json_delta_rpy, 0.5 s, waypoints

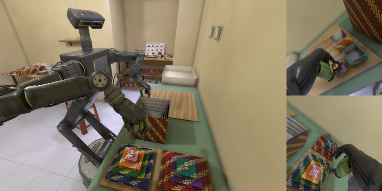R 454 -382 238, -1 0 -100, 100 0 -1, 38, tips 15 20 124, 24 74 126, 6 73 125, -10 40 66, -22 39 60. L 356 176 70, 0 -1 -100, -100 0 0, 16, tips 15 -25 125, 15 -69 125, 7 -44 67, -10 -42 59, -22 -41 53. Base. Camera 574 -729 581, -22 85 -47, 97 25 0

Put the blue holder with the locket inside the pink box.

{"right": {"position": {"x": -0.1, "y": 0.3, "z": 0.2}, "rotation": {"roll": -0.2, "pitch": -0.3, "yaw": -0.1}, "grip": 0.39, "thumb": {"thumb_x": 0.2, "thumb_y": 0.4, "thumb_z": 0.0}, "index": {"index_x": 0.2, "index_y": 0.0, "index_z": -0.2}, "middle": {"middle_x": 0.0, "middle_y": 0.2, "middle_z": 0.1}, "ring": {"ring_x": -0.1, "ring_y": -0.2, "ring_z": -0.2}, "little": {"little_x": 0.2, "little_y": 0.0, "little_z": 0.2}}, "left": {"position": {"x": -0.1, "y": 1.5, "z": -11.9}, "rotation": {"roll": 0.1, "pitch": -0.1, "yaw": 0.5}, "grip": 0.02, "thumb": {"thumb_x": 0.6, "thumb_y": -5.7, "thumb_z": -1.0}, "index": {"index_x": 1.1, "index_y": 5.1, "index_z": -0.8}, "middle": {"middle_x": -0.1, "middle_y": 0.0, "middle_z": 0.6}, "ring": {"ring_x": 0.8, "ring_y": 0.6, "ring_z": 0.7}, "little": {"little_x": 0.6, "little_y": 0.8, "little_z": 0.6}}, "base": {"forward": -0.2, "left": -0.1, "turn_left": 0.0}}
